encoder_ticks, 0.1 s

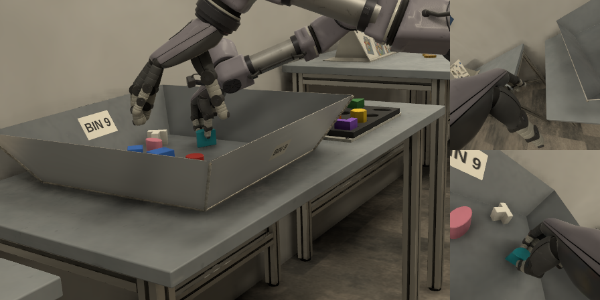R joints 21 -5 49 -44 -58 80, 553 -304 761, 0 0 -100, 51 -86 0, 20, tips 15 29 124, 22 65 125, 5 64 125, -12 41 57, -27 39 53. L joints 1 27 112 23 -75 10, 487 386 956, 0 0 -100, -100 0 0, 96, tips 15 12 123, 26 -105 124, 5 -106 125, -16 -106 122, -40 -102 103. Torso joints 541. Base. Camera 328 1313 1149, 10 -96 -26, -99 -9 -6
2287,1993,2601,1549,1393,2964,20,15,29,124,22,65,125,5,64,125,-12,41,57,-27,39,53,2064,2356,3324,2305,1200,2165,96,15,12,123,26,-105,124,5,-106,125,-16,-106,122,-40,-102,103,541,0,0,2048

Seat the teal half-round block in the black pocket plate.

2273,1990,2664,1566,1357,2925,5,17,43,120,21,57,123,5,56,122,-11,41,57,-27,40,51,2064,2355,3324,2304,1200,2164,96,15,12,123,26,-105,124,5,-106,125,-16,-106,122,-40,-102,103,541,0,0,2048
